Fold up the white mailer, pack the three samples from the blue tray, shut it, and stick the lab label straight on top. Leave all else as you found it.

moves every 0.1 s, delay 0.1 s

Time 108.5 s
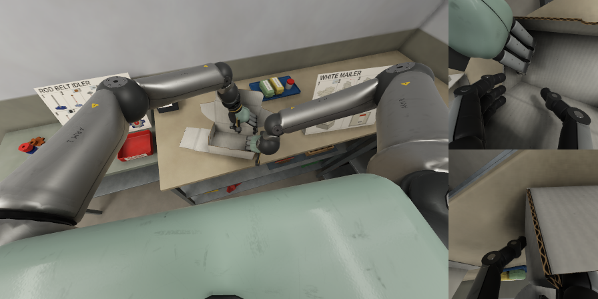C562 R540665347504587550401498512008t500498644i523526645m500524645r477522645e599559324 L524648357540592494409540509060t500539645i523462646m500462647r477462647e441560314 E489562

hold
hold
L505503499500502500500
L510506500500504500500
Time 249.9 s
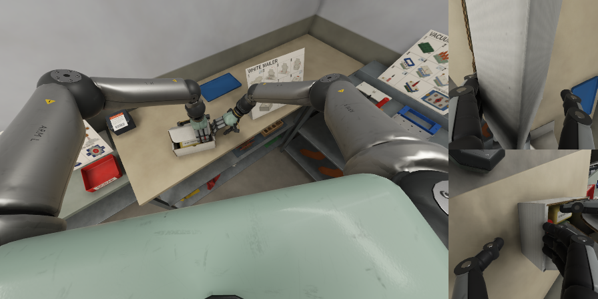C562 R493674374442580484424439478066t500457645i523541647m500541647r477541646e570571333 L465661370492595530476469592126t500576644i523427647m500427647r477428647e418555313 E489562

Lt500478507
Lt500478505
Lt500478503
Ri500488499 Lt500477502
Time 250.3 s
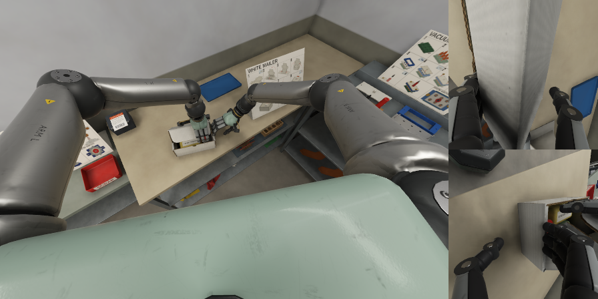C562 R493674374442580483424439478066t500457645i523541647m500541647r477541646e570571333 L465661370492595530476469592110t500554651i523427647m500427647r477428647e418555313 E489562

Lt500478500
Lt500478499
Rm500490499 Lt500484499
Lt500479498
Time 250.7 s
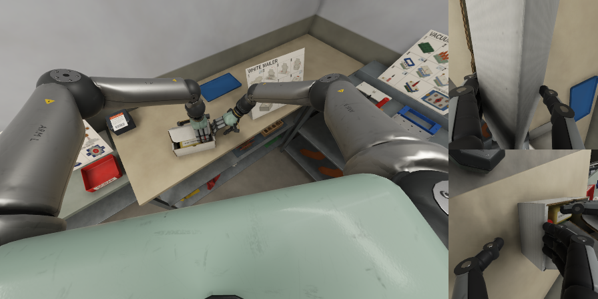C562 R493674374442580483424439478066t500457645i523541647m500541647r477541646e570571333 L465660371492595531476468592091t500536653i523426647m500427647r477428647e418555313 E489562

Rr500491500 Lt500478498
Lt500478498
L500503496498500499500t500478497
L501504496497500499500t500479497
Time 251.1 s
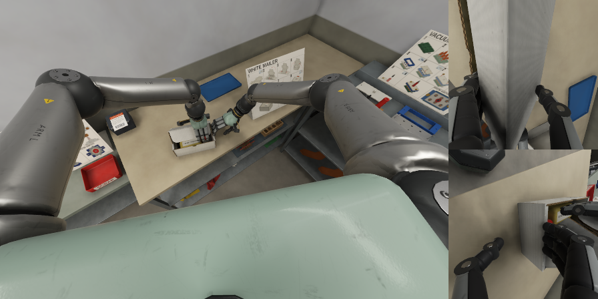C562 R493674374442580484424439478066t500457645i523541647m500541646r477541646e570571333 L465660371492594532476467591085t500529654i523426647m500427647r477427647e418555312 E489562

L501505495495500499500t500481497
L501506493493500498500
L502507493492500498500
L501506494491500498500
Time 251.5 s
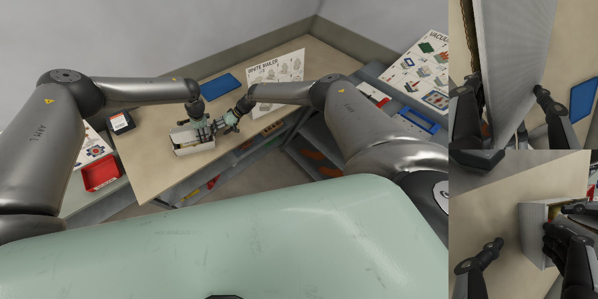C562 R493674374442580484424439478067t500457645i523541647m500541646r477541647e570571333 L465660370493596528475471592083t500527654i523426647m500426647r477427647e418555312 E489562

L501505494492500498500
L502505494494500498500
hold
L501504495497501499500
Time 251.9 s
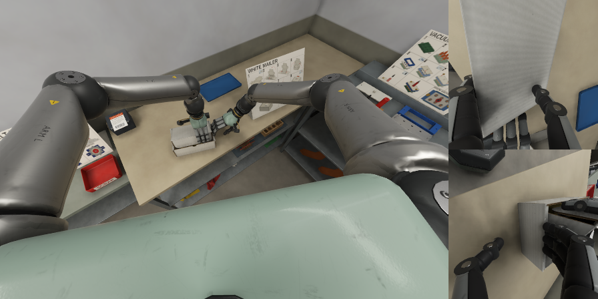C562 R493674374442580484424439478067t500457645i523541647m500541646r477541647e570571333 L465662369495598521474479594081t500525654i523426647m500426647r477427647e420556313 E489562

L501504495
Rm500490500
L502504493496500499500
L503505489494500499500
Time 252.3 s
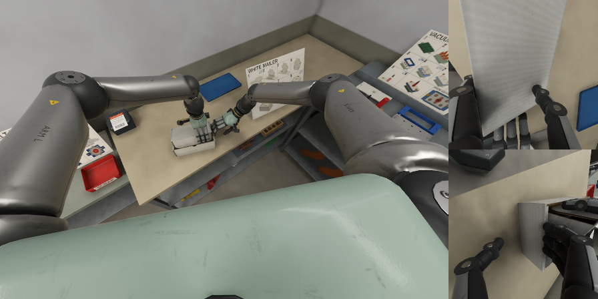C562 R493674374442580484424439478067t500457645i523541647m500541647r477541647e570571333 L466662369495598520474480594082t500526654i523426647m500426647r477427647e420556313 E489562

Rm500489500 L504506484494501499500
L505507480495501499500e501502500
L504507479
L505507477
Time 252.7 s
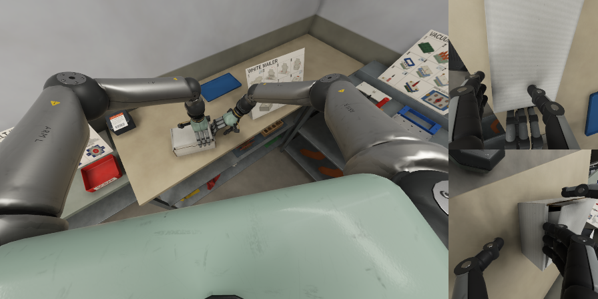C562 R493675374442580484424439478067t500457645i523541647m500541647r477541647e570571333 L467664362496599515474485595069t500515652i523428647m500428647r477428647e419557313 E489562

L504506481
L502504489
hold
Ri500487499m500489499
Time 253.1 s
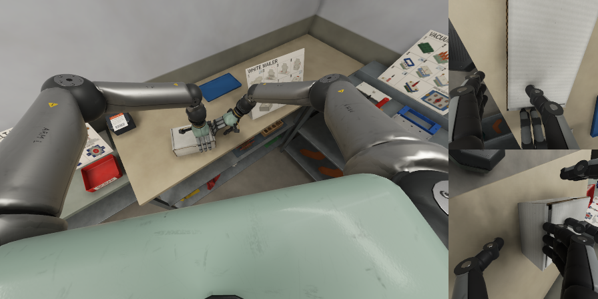C562 R493675374442580484424439478067t500457645i523541647m500541647r477541647e570572333 L469665358496599515475485595068t500513652i523428647m500428647r477428647e418558312 E489562

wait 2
L502508492
L503513487
L503514487
Rr500491499 L502514489
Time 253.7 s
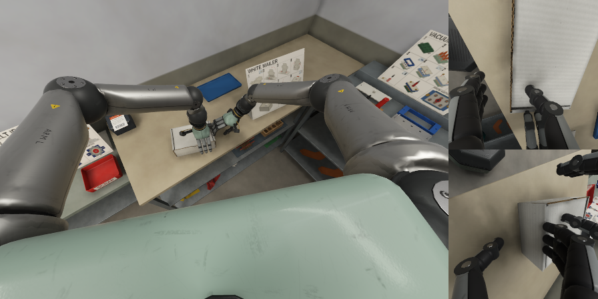C562 R493675374442580484424439478067t500457645i523541647m500541647r477541647e570572333 L469667356496599515474484595068t500513652i523428647m500428647r477428647e418559312 E489562

L501515491
hold
L500514494496500499500
L500514495
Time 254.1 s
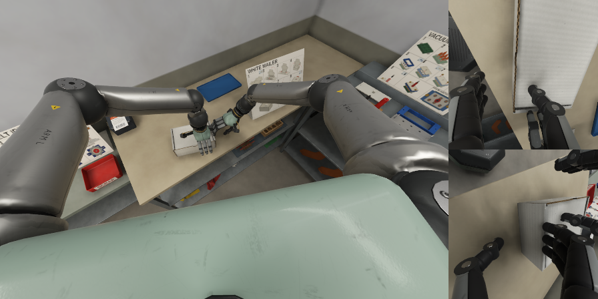C562 R493675375442580484423440478066t500457645i523541646m500541646r477540646e569572334 L470667355495598518474482595072t500518653i523428647m500428647r477428647e417559313 E489562

hold
hold
R503501499t500499500i500490500m500492500r500494500 L500495495t500499496i500500499m500500499r500500499
R503492499t500495500i500494500m500496500r500498500 L499477495t500508492i500504499m500503499r500504499
R503483499t500492500i500500501m500502501r500504501 L495463500i500507499m500507499r500507499
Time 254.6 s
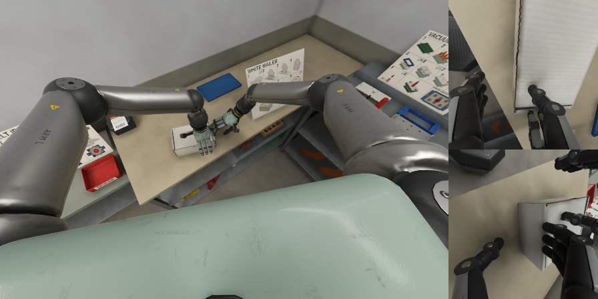C562 R493674375442580484423440478065t500457645i523540647m500540647r477540646e570571333 L470666354496599516474484595070t500516652i523428647m500428647r477429647e417559312 E489562

R500478499501500497500t500489500i500513501m500513501r500513501 L488464498500499500500i500509500m500509500r500509500
R498482504502500494500t500488500i500520500m500518500r500517500 L473476498502497501500i500510500m500510500r500510500e481482495
R495490512503500491500t500488500i500520499m500518499r500517499 L458490502503496502500i500510500m500510500r500510500
R492496518503500489500t500488500i500517499m500516499r500515499 L447499505504496503500i500511500m500511500r500511500
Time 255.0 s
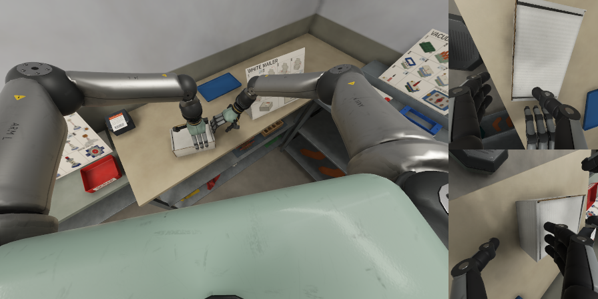C562 R494667375447583485420445478083t500447645i523547648m500548648r477549648e571565333 L464653353495599516473483595069t500525645i523438647m500438647r477439647e409550309 E489562

R492499520503500489500t500488499i500514499m500514499r500513499 L444504507505496503500i500511500m500511500r500511500
R496499512502500493500t500488500i500512500m500510500r500510500 L445504507505495503500i500511500m500511500r500512500
R500499503501500497500t500489500i500506501m500511500r500510500 L445503506505495503500i500511500m500511500r500512500
R502499498t500493501i500506500m500508500r500508500 L448502504506496503500i500511500m500512500r500512500
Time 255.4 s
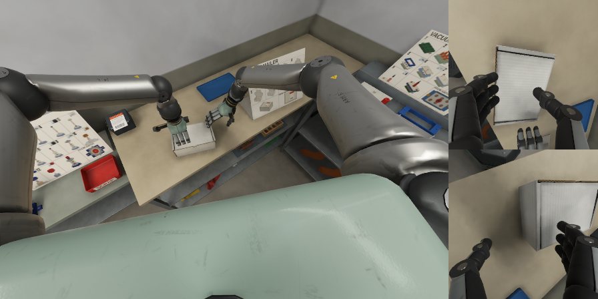C562 R492666382459590488413457476115t500434645i523567647m500566647r477566647e560562335 L441654356490597522467476591057t500526645i523451647m500451647r477452647e396548302 E489562

Ri500505500 L448502504506496503500i500512500m500512500r500511500e473498482
Rt500497499 L446503505506495503500i500512500m500512500r500511500
L444503507506495503500i500512500m500511500r500512500
Rt500498499 L444504506506495503500i500507500m500507500r500507500
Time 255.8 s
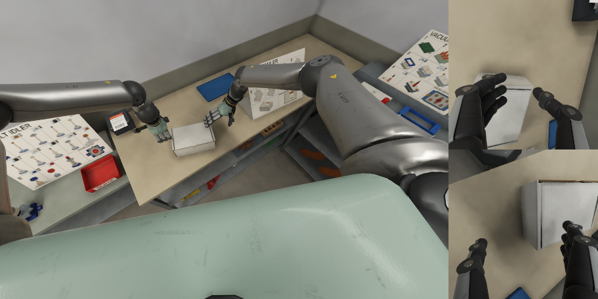C562 R492666382459591488413458476126t500426646i523574647m500574647r477574646e559561335 L417655359484594529462467586043t500526645i523465647m500465647r477466647e383548294 E489562

L446504506506496503500t500496499i500501499m500501499r500500499
L446503506506496502500t500499500i500502500m500502500r500501500e483502482
L448502505506496502500i500505500m500505500r500504500e485502483
L448502505506495503500t500498500i500502500m500502500r500502500e488503486
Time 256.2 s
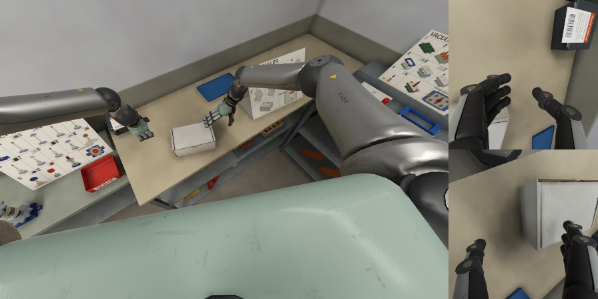C562 R492666382460591488413458476126t500424645i523575647m500574647r477574647e560561335 L390657363478590537457457580035t500524645i523471647m500471647r477472646e372548282 E489562

L446503505506495503500t500493498i500504499m500504499r500504499
L446502506506496502500t500501500i500502500m500502500r500502500
L449502506506496502500
L469501503
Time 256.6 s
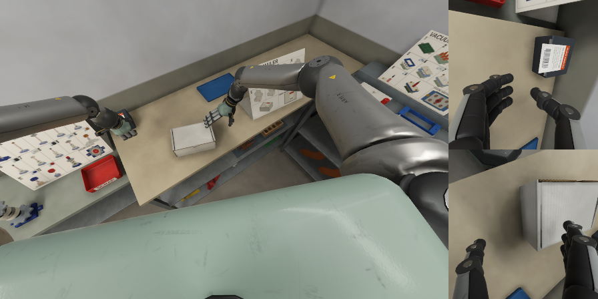C562 R492667382460591488413458476126t500424645i523575647m500574647r477574647e559562335 L366659366472586542454449573029t500522644i523475646m500475646r477475646e367551276 E489562

L490499500502499501500
hold
hold
L502499499
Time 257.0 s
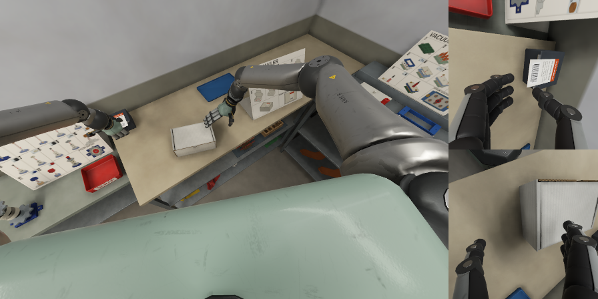C562 R492667382460591488412458476126t500424645i523575647m500574647r477574647e560562335 L361659366471585544453447571031t500525645i523476647m500476647r477476646e367552275 E489562

hold
hold
hold
L503498499
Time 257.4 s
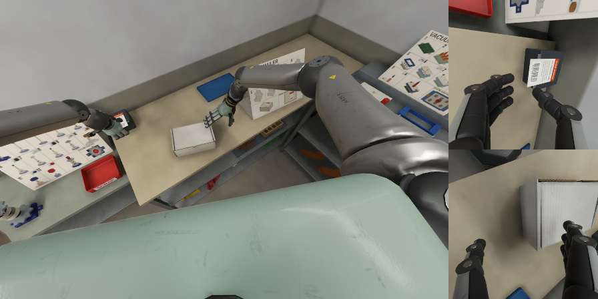C562 R492667382460591488413458476126t500424645i523575647m500574647r477574647e560562335 L361659366471585544453447571032t500525645i523476647m500476647r477476646e367552275 E489562

R503500498 L504497498
hold
hold
R501499499
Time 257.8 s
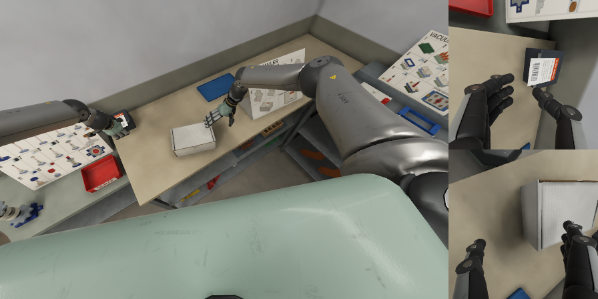C562 R493667382460591488413458476126t500424645i523575647m500574647r477574647e560562335 L361659366471585544453447571032t500525645i523476647m500476647r477476646e367552275 E489562

hold
L500503500501500501500
L495515502505501503500
L490524504509501505500e503524501
L487525508509500506500e504530499
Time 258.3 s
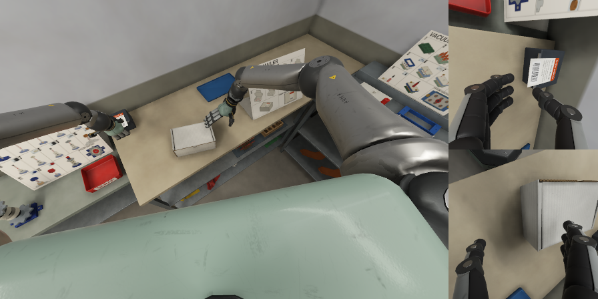C562 R493667382459591488413458476126t500424645i523575647m500574647r477574647e560562335 L359663367469582548455443568032t500525645i523476647m500476647r477476646e367556275 E489562

L487519512508500506500
L489510514505500504500
L491502515503500501500
L491499516
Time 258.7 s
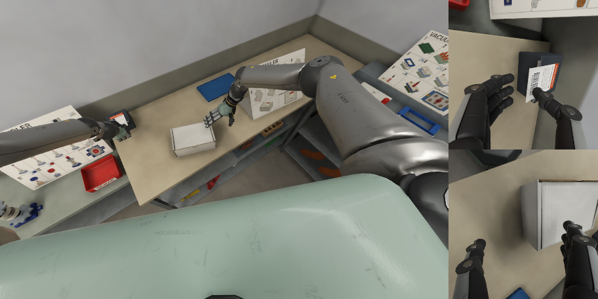C562 R493667382460591488412458476126t500424645i523575647m500574647r477574647e560562335 L354670373463575555459434563032t500525645i523476647m500476647r477476646e370564277 E489562

L492498513
L496498507
hold
L501498499500500501500
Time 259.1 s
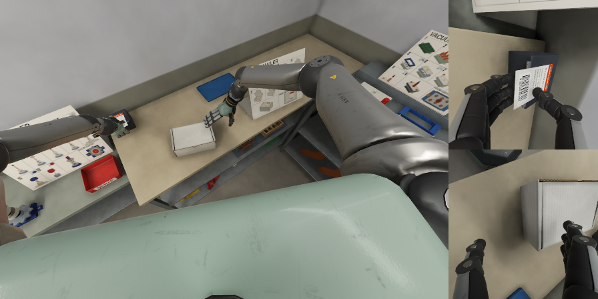C562 R493667382459591488413458476126t500424645i523575647m500574647r477574647e560562335 L351670378464575556459433562032t500525645i523476647m500476647r477476646e372565279 E489562

hold
hold
Lt500498500i500502500m500502500r500502500
Lt500496500i500505500m500505500r500504500
Li500505500m500505500r500504500
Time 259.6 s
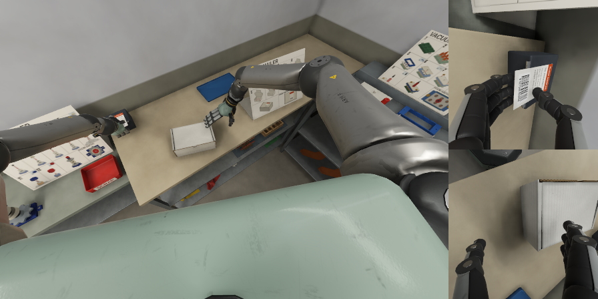C562 R493667382459591488413458476126t500424645i523575647m500574647r477574647e560562335 L351670378463574556459433562030t500524645i523477647m500477647r477477646e372565279 E489562

Lt500496500i500505500m500505500r500504500
Lt500496500i500505500m500505500r500504500
Lt500496500i500505500m500505500r500504500
Lt500496500i500505500m500505500r500504500
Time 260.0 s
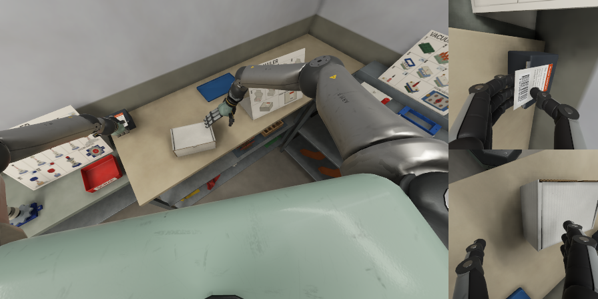C562 R493667382460591488413458476126t500424645i523575647m500574647r477574647e560562335 L351670378463574556459433562021t500520645i523482647m500482647r477481646e372565279 E489562

Lt500496500i500505500m500505500r500504500
Lt500496500i500505500m500505500r500504500
Lt500496500i500505500m500505500r500504500
Lt500496500i500505500m500505500r500504500
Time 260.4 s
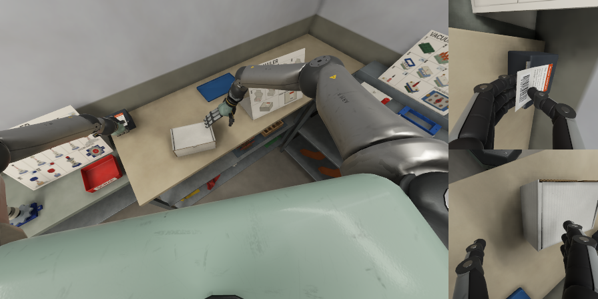C562 R493667382460591488413458476126t500424645i523575647m500574647r477574647e560562335 L351670378463574556459433562011t500516644i523488647m500488647r477486646e372565279 E489562

Lt500496500i500505500m500505500r500504500
Lt500496500i500505500m500505500r500505500
Lt500496501m500504500
L502495498t500498500r500505500
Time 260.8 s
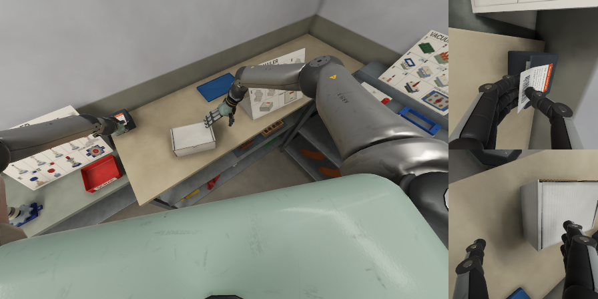C562 R493667382460591488413458476126t500424645i523575647m500574647r477574647e560562335 L351670378463574556459433562000t500511645i523494647m500493647r477491646e372565279 E489562

L504486495t500499500m500502499r500501500
L507477491498500499500t500495497i500503499m500504498r500502499
L508473488496500497500t500490495i500505497m500505497r500503498
L507472488495500497500t500488494i500506497m500506497r500504498
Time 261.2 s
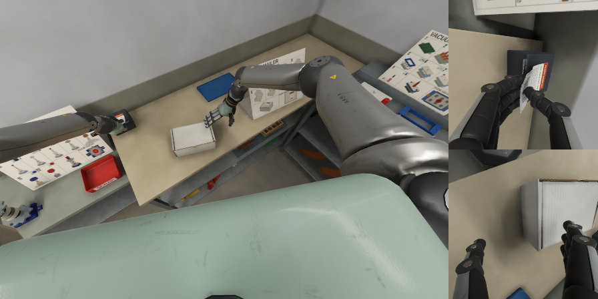C562 R493667382460591488413458476126t500424645i523575647m500574647r477574647e560562335 L353664376464576555458435563000t500510644i523497646m500495647r477494646e368559275 E489562

L507473490495500497500t500490495m500507497
L506472493496500497500t500491496i500503499m500509497r500503499
L504472496497500498500m500510496
L505472496497500498500
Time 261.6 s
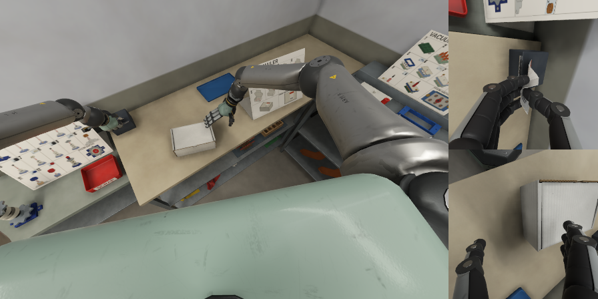C562 R493667382459591488413458476126t500424645i523575647m500574647r477574647e560562335 L355654372467580550456440567000t500507643i523501644m500494647r477497645e366554273 E489562

L514474495498501498500i500501500
L525478493499502499500e500486501
L538482492500503501500e501489504
L548485492502504501500m500511496e501494504
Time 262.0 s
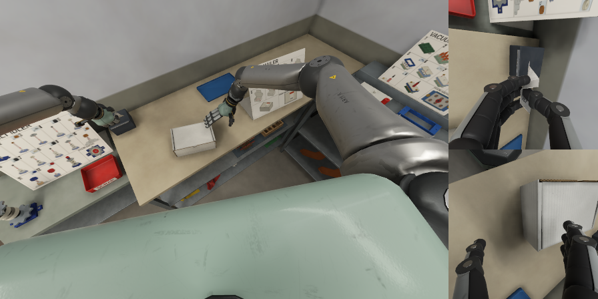C562 R493667382460591488413458476126t500424645i523575647m500574647r477574647e560562335 L360643370470582548456443569000t500507643i523502644m500494647r477498644e364548270 E489562

L553489491502504501500
L552491491502504501500
L553492492503505501500i500501500m500511495
L552495492503505501500r500501500
